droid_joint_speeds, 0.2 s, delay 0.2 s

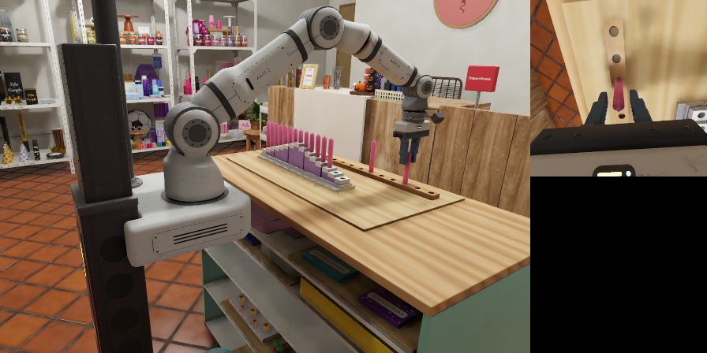R joints 9 50 69 0 61 -99, 724 -105 104, 0 0 -100, -100 1 0, 34. Torso joints 536. Base. Camera -245 -820 409, 50 81 -31, 85 -52 1

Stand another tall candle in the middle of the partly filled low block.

[0.00, 0.00, 0.01, 0.00, -0.01, 0.00, 0.91, 0.000, 0.000, 0.000, 0.00]
